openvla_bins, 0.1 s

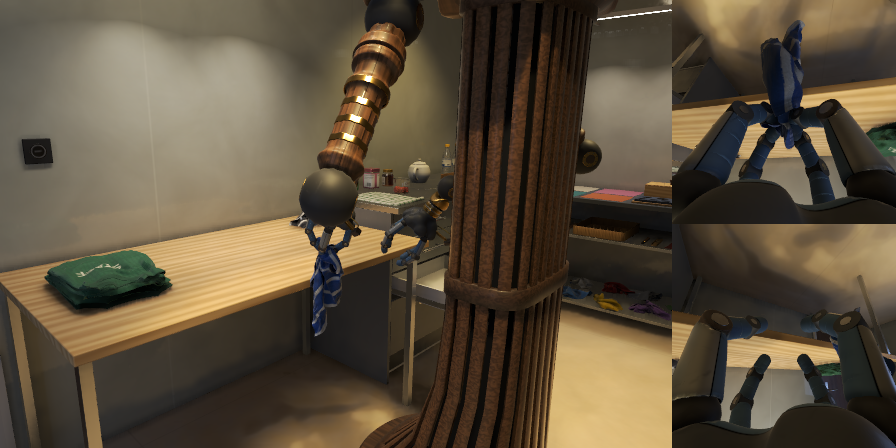R 199 96 1596, -58 74 34, -74 -31 -59, 70, tips 0 -45 179, 45 0 179, 0 45 179, -45 0 179. L -38 73 1433, -26 80 54, -20 51 -84, 8, tips 0 14 174, 13 0 172, 0 -14 172, -9 4 171. Base. Camera 1319, 0 -98 -22

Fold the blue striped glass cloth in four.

120 120 131 129 124 132 91 128 128 128 128 128 128 128 128 128 128 128 128 123 117 130 136 127 133 0 128 128 128 128 128 128 128 128 128 128 128 128 128 128 128
